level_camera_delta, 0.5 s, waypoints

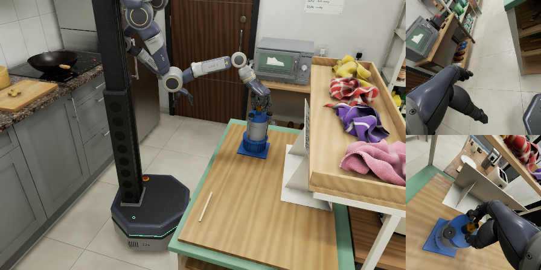R 268 608 1216, 0 100 0, 90 0 -44, 32, tips 15 23 125, 24 70 125, 6 70 125, -10 41 63, -22 39 56. L -115 858 1734, 0 100 0, -97 0 -26, 96, tips 15 12 123, 21 -106 124, 4 -106 125, -13 -107 122, -28 -104 102. Base. Camera 1655, 1 53 85, 100 -2 0

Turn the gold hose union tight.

R500500500500496500490t500506500i500496500m500496500r500500502l501499503 L500500500 B500500500
